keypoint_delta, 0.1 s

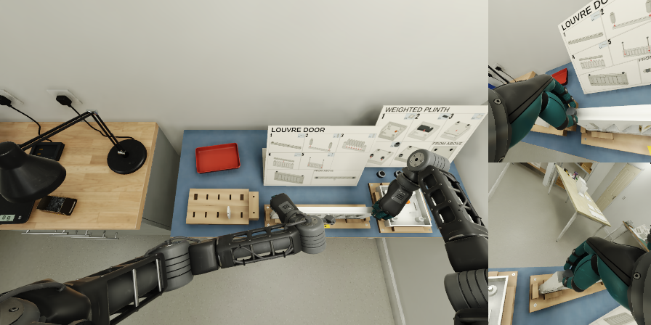R 481 761 142, 0 100 1, -57 0 -82, 13, tips 14 33 124, 23 61 125, 6 61 124, -10 43 56. L 132 763 142, 0 100 0, 47 0 -88, 15, tips 15 -31 124, 24 -60 126, 7 -61 125, -10 -43 57. Base. Head 16 67. Camera 1732, 0 92 39, 100 0 0

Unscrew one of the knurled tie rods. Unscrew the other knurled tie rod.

R500499500492501489508501511t501515495i499493498m500493497r500499501 L500501500494499512507500487t502495499i499502499m500503499r500500501 B500500500
